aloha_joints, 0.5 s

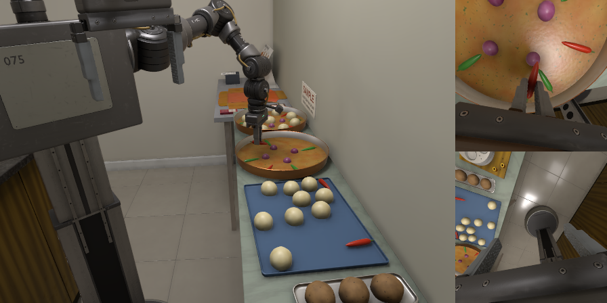R joints 149 -15 -131 79 -35 65 -163, 480 64 487, 0 0 -100, 0 -100 0, 110. L joints 67 122 -116 113 -44 -5 103, 58 646 85, 0 1 -100, 45 -89 -1, 14. Torso joints 923. Base. Camera 909 -89 578, -74 51 -43, 59 80 -6
[1.175, 2.123, -2.018, 1.971, -0.763, -0.091, 1.803, 0.12, 2.595, -0.269, -2.292, 1.380, -0.606, 1.136, -2.847, 1.00, 0.923, 0.000, 0.000, 0.000]

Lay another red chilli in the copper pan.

[1.308, 2.151, -2.343, 1.781, -0.568, -0.040, 1.556, 0.11, 2.597, -0.269, -2.294, 1.378, -0.606, 1.138, -2.849, 1.00, 0.922, 0.000, 0.000, 0.000]
